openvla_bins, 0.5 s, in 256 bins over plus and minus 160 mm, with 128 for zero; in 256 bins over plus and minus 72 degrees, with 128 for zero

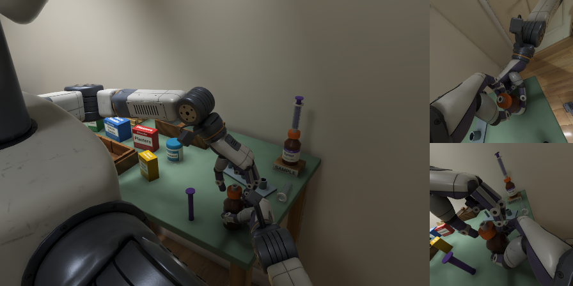R 50 166 831, -66 9 75, 68 -37 64, 44, tips 15 15 124, 24 74 125, 6 75 125, -10 43 56, -22 41 51. L 47 111 800, -2 86 50, -95 -18 27, 42, tips 15 -18 124, 23 -75 126, 6 -75 125, -10 -40 66, -22 -40 58. Base. Camera 608, 1 -87 -50

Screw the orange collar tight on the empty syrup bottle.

128 128 128 128 128 128 77 128 128 128 128 128 128 128 128 128 128 128 128 128 128 128 128 128 128 129 44 79 84 128 124 128 128 133 128 128 132 128 128 128 128 128 128 128 128 128 128
